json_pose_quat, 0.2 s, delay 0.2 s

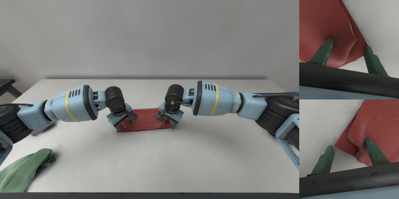R 494 -99 823, -1 1 -100, 61 79 1, 65. L 482 138 824, 1 -1 -100, -74 67 -1, 65. Base. Head 0 46. Camera 192 0 1318, 70 0 -72, 0 -100 0
{"right": {"position": [0.494, -0.099, 0.823], "rotation": [0.005, -0.322, -0.947, -0.006], "gripper": 0.065}, "left": {"position": [0.482, 0.138, 0.824], "rotation": [0.001, -0.407, 0.913, -0.005], "gripper": 0.065}, "base": [0.000, 0.000, 0.000], "head": [0.001, 0.798]}

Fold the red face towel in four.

{"right": {"position": [0.494, -0.102, 0.834], "rotation": [0.004, -0.321, -0.947, -0.005]}, "left": {"position": [0.482, 0.141, 0.835], "rotation": [0.000, -0.407, 0.913, -0.005]}, "head": [0.001, 0.799]}
